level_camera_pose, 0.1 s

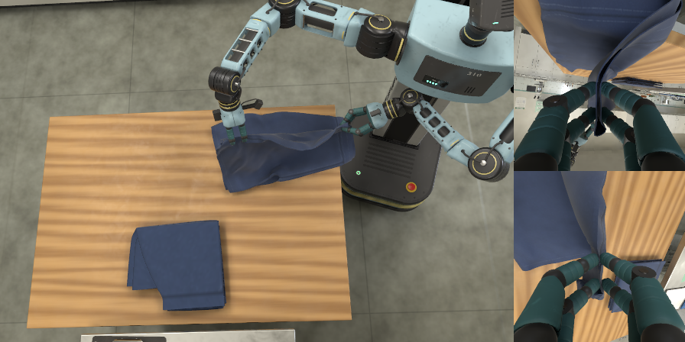R -123 1378 535, 8 92 -38, 22 -39 -90, 0, tips 18 -7 131, 19 8 133, -19 9 132, -19 -6 133. L 223 1510 617, -89 41 -22, 29 13 -95, 0, tips 19 6 131, 19 -8 133, -19 -9 132, -19 5 133. Base. Camera 2420, -5 95 30, 100 5 0
R469845384508592462522461410000t500500500i500500500m500500500r500500500 L556877404411541478529513405000t500500500i500500500m500500500r500500500 B500500500

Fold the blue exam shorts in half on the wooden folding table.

R467849390508590457522456413000t500519490i500470482m500472483r500529482 L555878406412542479524500403000t500469479i500545462m500543465r500457462
